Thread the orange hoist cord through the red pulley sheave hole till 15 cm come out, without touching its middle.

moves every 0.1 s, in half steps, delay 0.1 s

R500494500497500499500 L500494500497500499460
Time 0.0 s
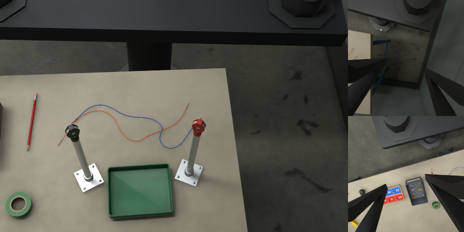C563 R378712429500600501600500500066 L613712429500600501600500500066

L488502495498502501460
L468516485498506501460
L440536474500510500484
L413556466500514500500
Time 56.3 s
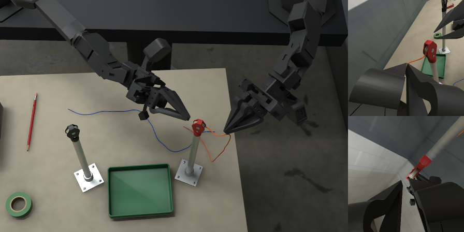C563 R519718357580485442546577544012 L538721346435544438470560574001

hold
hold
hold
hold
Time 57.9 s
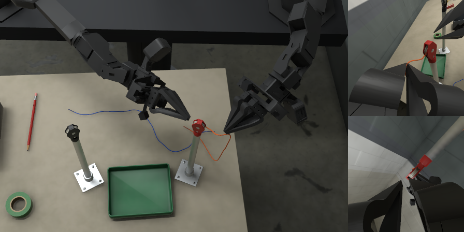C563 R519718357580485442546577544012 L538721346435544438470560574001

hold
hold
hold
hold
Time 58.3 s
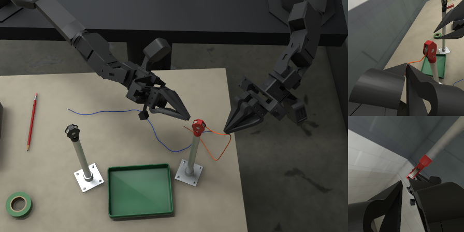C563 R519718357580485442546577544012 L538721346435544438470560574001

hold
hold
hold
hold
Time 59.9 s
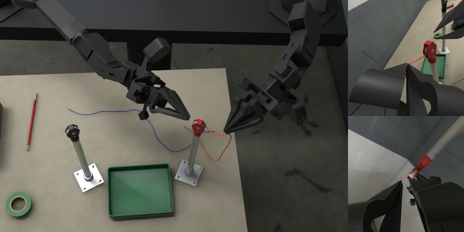C563 R519718357580485442546577544012 L538721346435544438470560574001

hold
hold
hold
hold
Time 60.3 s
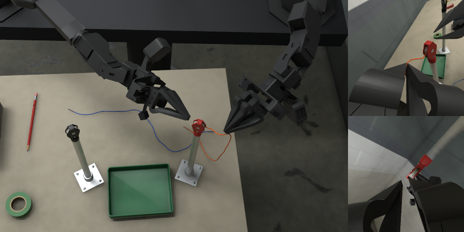C563 R519718357580485442547577544012 L538721346435544438470560574001

hold
hold
hold
hold
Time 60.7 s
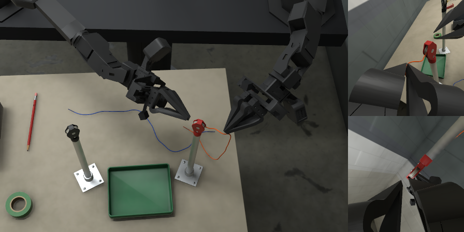C563 R519718357580485442547577544012 L538721346435544438470560574001

hold
hold
hold
hold
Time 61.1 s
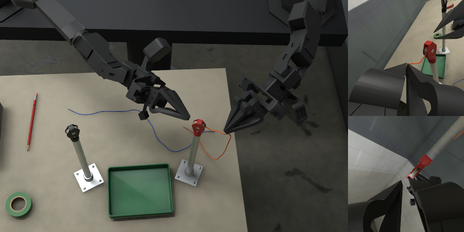C563 R519718357580485442547577544012 L538721346435544438470560574001

hold
hold
hold
hold
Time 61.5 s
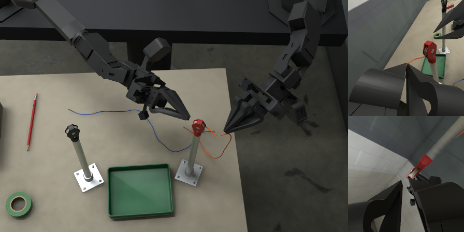C563 R519718357580485442547577544012 L538721346435544438470560574001

hold
hold
hold
hold
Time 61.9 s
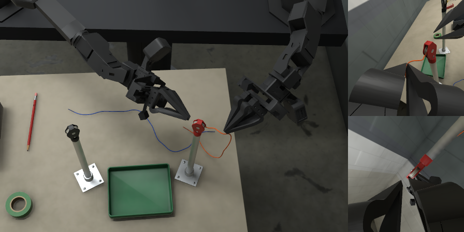C563 R519718357580485442547577544012 L538721346435544438470560574001

hold
hold
hold
hold
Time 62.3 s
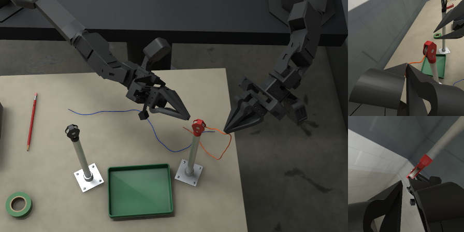C563 R519718357580485442547577544012 L538721346435544438470560574001

hold
hold
hold
hold
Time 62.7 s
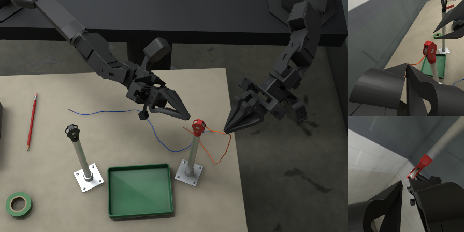C563 R519718357580485442547577544012 L538721346435544438470560574001

hold
hold
L504456507
L513456503
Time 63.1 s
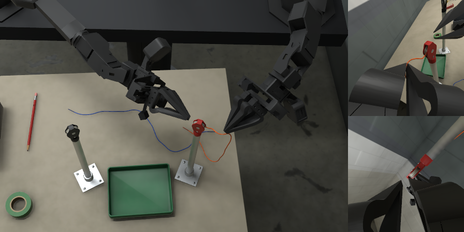C563 R519718357580485442547577544012 L538721346435544438470560574001

L525456496490498503500
L536456491
L546458488
L546458488493496504500
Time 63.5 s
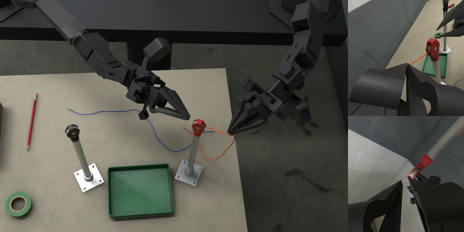C563 R519718357580485442547577544012 L541721345435543438470561574001

L549460486
L558460482492494502500
L565460478490492503500
L571460477
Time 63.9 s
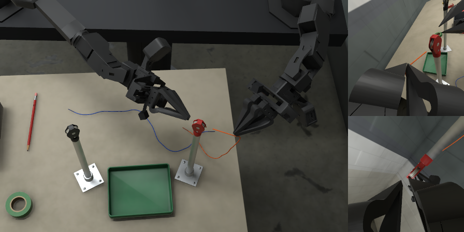C563 R519718357580485442547577544012 L544721344434543438471561574001

L575460475490490503500
L576462477
L573464476492488502500
L570464478
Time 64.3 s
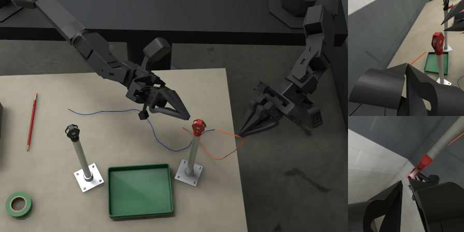C563 R519718357580485442547577544012 L546720344433542439471561574001

hold
hold
hold
hold
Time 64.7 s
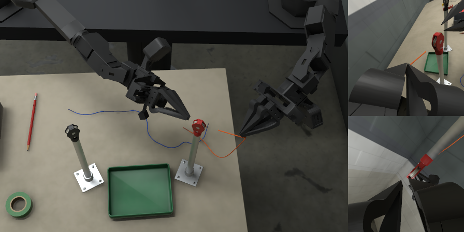C563 R519718357580485442547577544012 L546720344433542439471561574001

hold
hold
hold
hold
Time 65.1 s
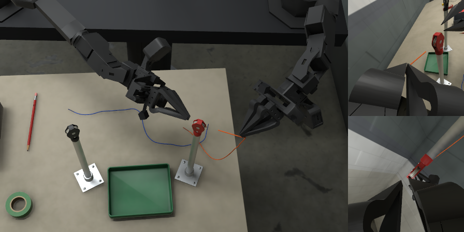C563 R519718357580485442547577544012 L546720344433542439471561574001

hold
hold
hold
hold
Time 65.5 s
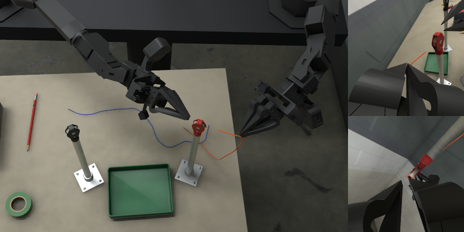C563 R519718357580485442547577544012 L546720344433542439471561574001

hold
hold
hold
hold
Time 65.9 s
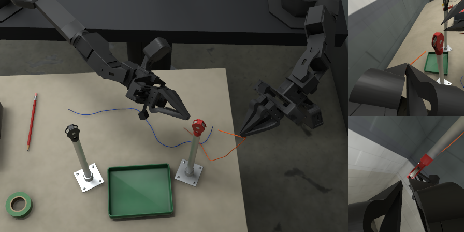C563 R519718357580485442547577544012 L546720344433542439471561574001

hold
hold
hold
hold
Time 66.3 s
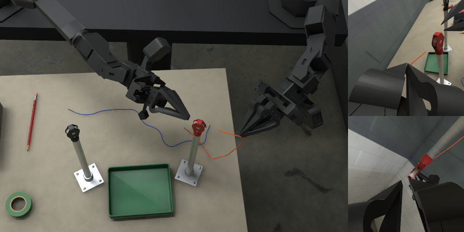C563 R519718357580485442547577544012 L546720344433542439471561574001

hold
hold
hold
hold
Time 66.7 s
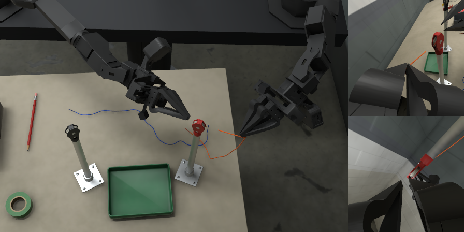C563 R519718357580485442547577544012 L546720344433542439471561574001

hold
hold
hold
hold
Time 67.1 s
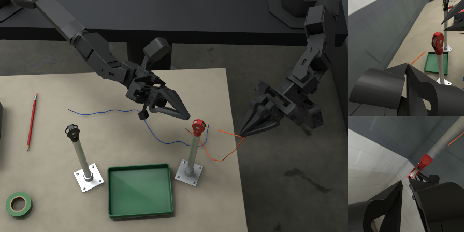C563 R518718357580485442547577544012 L546720344433542439471561574001

hold
hold
hold
hold
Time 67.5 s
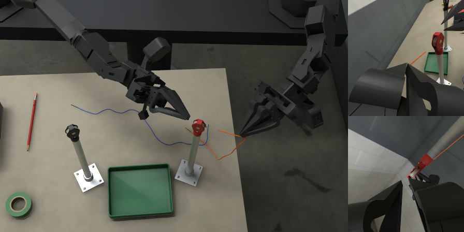C563 R518718357580485442547577544012 L546720344433542439471561574001

hold
hold
hold
hold
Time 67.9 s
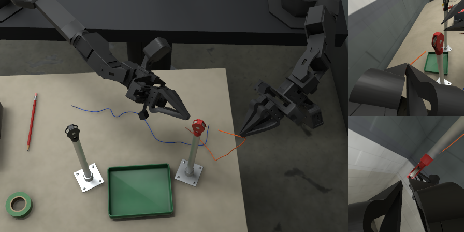C563 R518718357580485442547577544012 L546720344433542439471561574001

hold
hold
hold
hold
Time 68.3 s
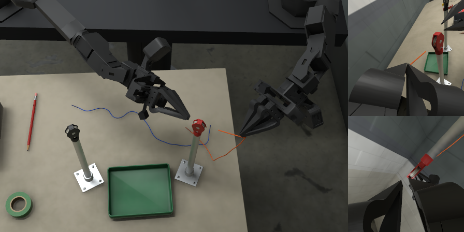C563 R518718357580485442547577544012 L546720344433542439471561574001

hold
hold
hold
hold
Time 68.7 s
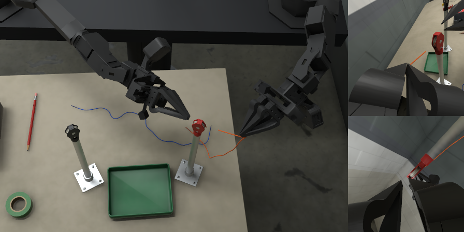C563 R518718357580485442547577544012 L546720344433542439471561574001

hold
hold
L555464481
L545466484494488501500
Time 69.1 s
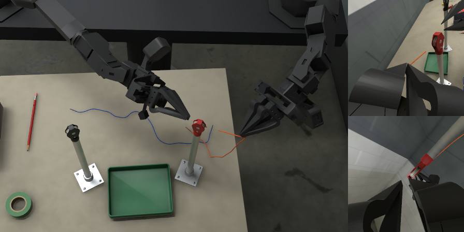C563 R518718357580484442547577544012 L546720344433542439471561574001

L535466489
L523466493494490501500
L523464493
L529464492
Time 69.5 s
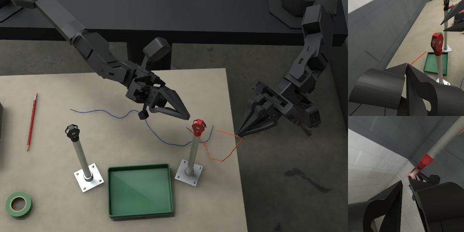C563 R518718357580484442547577544012 L544721344434543438470560574001

L536464491491492500500
hold
L536462491
hold
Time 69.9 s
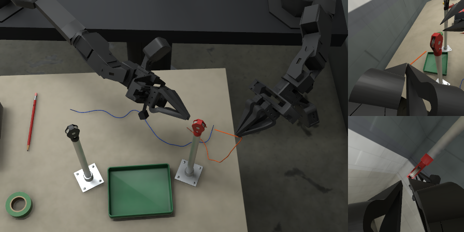C563 R518718357580484442547577544012 L544721344434543438470560574001

hold
hold
hold
hold
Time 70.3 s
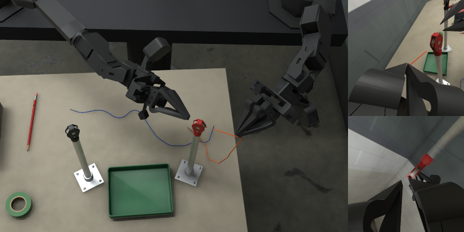C563 R518718357580484442547577544012 L544721344434543438470560574001

hold
hold
hold
hold
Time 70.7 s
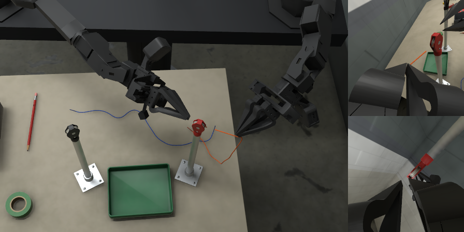C563 R518718357580484442547577544012 L544721344434543438470560574001

hold
hold
hold
hold
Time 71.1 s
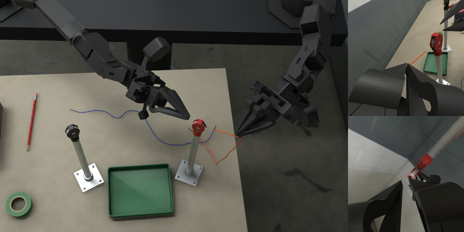C563 R518718357580484442547577544012 L544721344434543438470560574001

hold
hold
hold
hold
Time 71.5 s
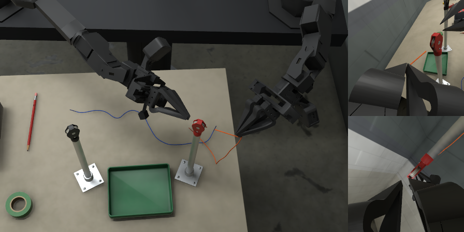C563 R518718357580484442547577544012 L544721344434543438470560574001

hold
hold
hold
hold
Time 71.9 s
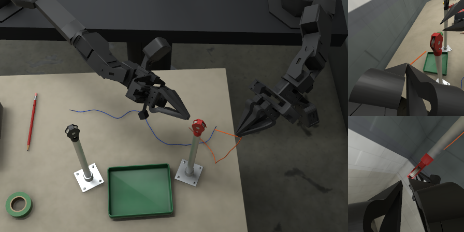C563 R518718357580484442547577544012 L544721344434543438470560574001

hold
hold
hold
hold
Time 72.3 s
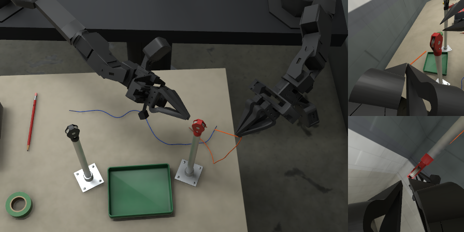C563 R518718357580484442547577544012 L544721344434543438470560574001

hold
hold
hold
hold
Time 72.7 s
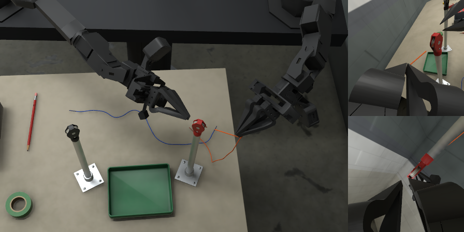C563 R518718357580484442547577544012 L544721344434543438470560574001

hold
hold
hold
hold
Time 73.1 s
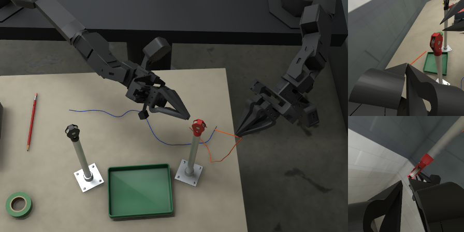C563 R518718357580484442547577543012 L544721344434543438470560574001

hold
hold
hold
hold
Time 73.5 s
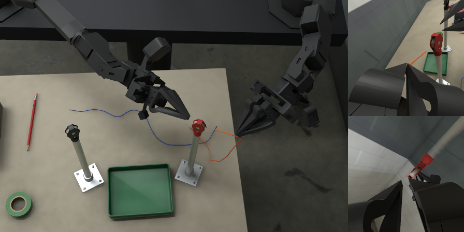C563 R518718357580484442547577543012 L544721344434543438470560574001

hold
hold
hold
hold
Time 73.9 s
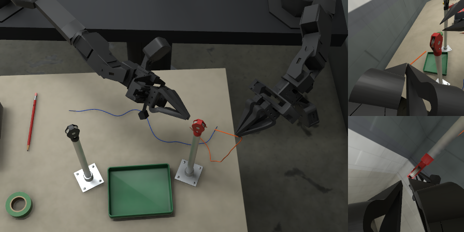C563 R518718357580484442547577543012 L544721344434543438470560574001

hold
hold
hold
hold
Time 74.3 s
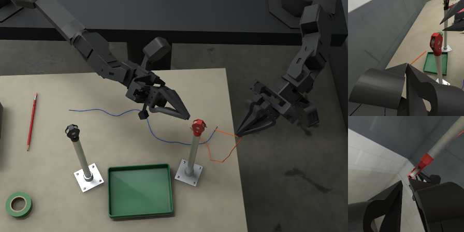C563 R518718357580484442547577543012 L544721344434543438470560574001

L518462495
L500462500494494501500
L483462506
L476460510
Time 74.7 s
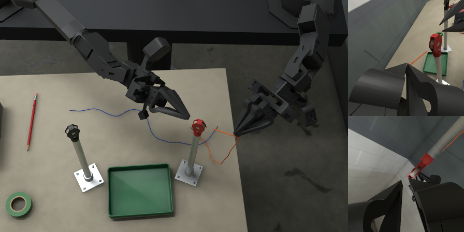C563 R518718357580484442547577543012 L542721345435544438470559574001

L481458507489498501500
hold
L496458505
hold
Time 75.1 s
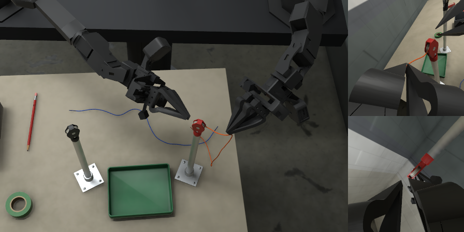C563 R518718357580484442547577543012 L539721346436544437469560574001

hold
hold
hold
hold
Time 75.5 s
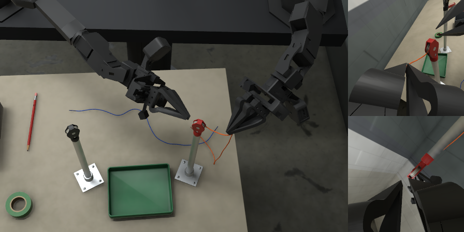C563 R518718357580484442547577543012 L539721346436544437469560574001

hold
hold
hold
hold
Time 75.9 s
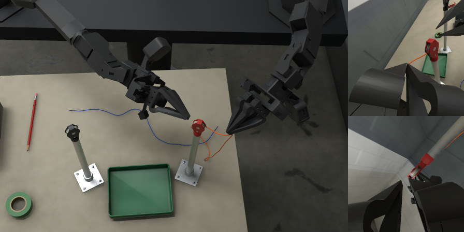C563 R518718357580484442547577543012 L539721346436544437469560574001

hold
hold
hold
hold
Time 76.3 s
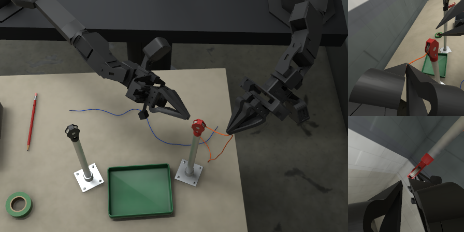C563 R518718357580484442547577543012 L539721346436544437469560574001

hold
hold
hold
hold
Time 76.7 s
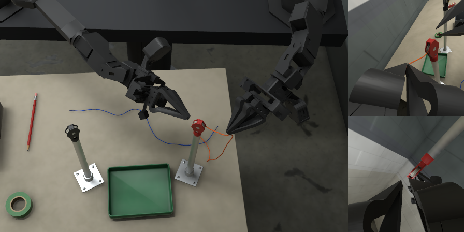C563 R518718357580484442547577543012 L539721346436544437469560574001

hold
hold
hold
hold
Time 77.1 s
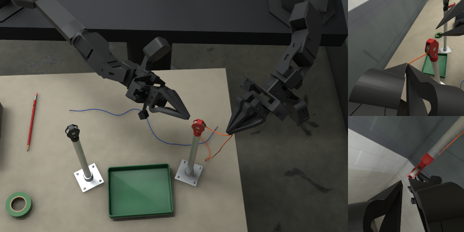C563 R518717357580484442547577543012 L539721346436544437469560574001

hold
hold
hold
hold
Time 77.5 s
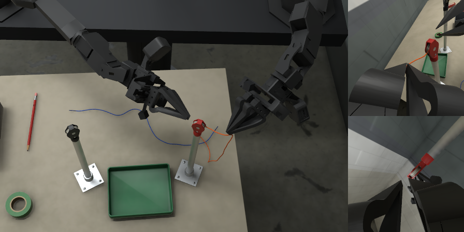C563 R518717357580484442547577543012 L539721346436544437469560574001

hold
hold
hold
hold
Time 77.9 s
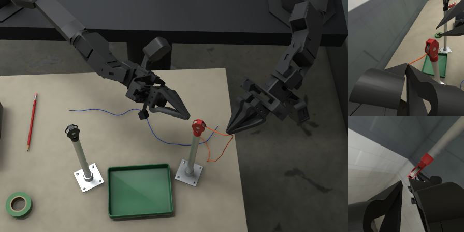C563 R518717357580484442547577543012 L539721346436544437469560574001

hold
hold
L498460505492500502510
hold
